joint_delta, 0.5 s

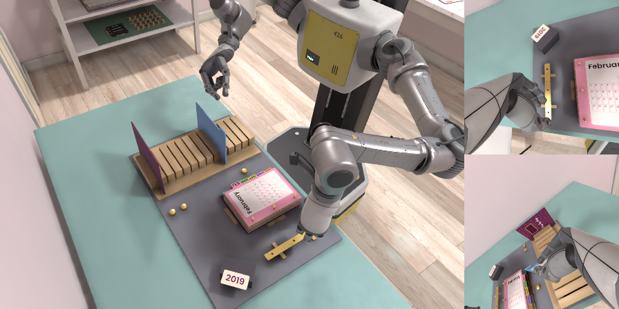R joints 116 61 -95 117 -112 48 -13, 598 -3 215, 33 83 -45, 73 -52 -44, 0, tips 17 38 134, 17 63 135, 7 47 80, -11 44 71. L joints 65 69 -46 92 86 -103 61, 634 401 94, -51 -23 -83, -75 -36 56, 32, tips 15 -27 134, 25 -75 135, 7 -75 135, -11 -44 71. Torso joints 521. Base. Camera 1092 633 853, -43 -51 -75, -77 64 1

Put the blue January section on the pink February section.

R478601423452562328048499t499500500i500500500m500500500r500500500 L500500500499500500499501t500500500i500500500m500499500r500500500 B500500500
